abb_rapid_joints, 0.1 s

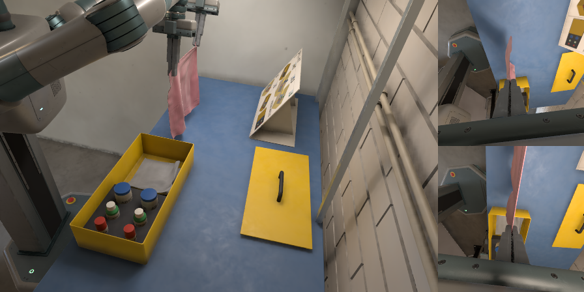R joints 117 -3 -93 79 -63 106 6, 520 83 321, -4 -26 -97, 97 -23 2, 2. L joints 126 58 -115 87 137 -89 108, 574 340 330, -10 -50 -86, 98 -19 -1, 2. Torso joints 645. Base. Camera 684 -831 765, 1 78 -63, 100 4 6
T_ROB_R: MoveAbsJ [117.2,-3.3,-93.0,79.3,-62.5,105.7,5.5], vmax, fine, tool0;
T_ROB_R: g_MoveTo 2.0;
T_ROB_L: MoveAbsJ [126.4,57.6,-114.5,86.9,137.4,-89.3,107.5], vmax, fine, tool0;
T_ROB_L: g_MoveTo 2.1;
Set_torso [644.9];
Set_base [0.0,0.0,0.0];

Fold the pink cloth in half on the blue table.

T_ROB_R: MoveAbsJ [118.4,-4.1,-94.5,77.3,-60.3,107.0,2.1], vmax, fine, tool0;
T_ROB_R: g_MoveTo 0.3;
T_ROB_L: MoveAbsJ [125.5,58.0,-114.3,86.4,137.8,-89.3,105.7], vmax, fine, tool0;
T_ROB_L: g_MoveTo 5.3;
Set_base [0.2,0.1,0.0];
